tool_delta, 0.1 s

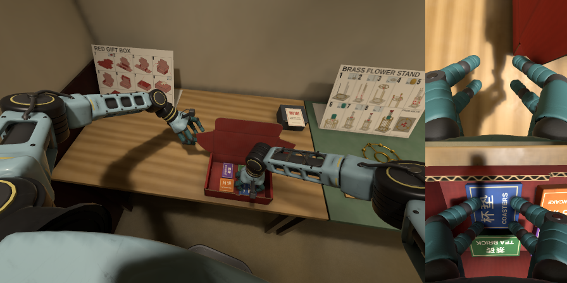R 141 684 274, 0 100 0, -99 0 15, 34, tips 19 -25 131, 19 25 131, -19 25 131, -19 -25 131. L -63 593 451, 62 78 -8, -14 1 -99, 38, tips 19 27 131, 19 -27 131, -19 -28 131, -19 28 131. Base. Head 20 54. Camera 1474, 0 81 58, 100 0 0

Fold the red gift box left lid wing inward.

R501500506501500500502t500499501i500502501m500503501r500500500 L509530508501513500501t500500500i500500500m500501500r500500500 B500500500
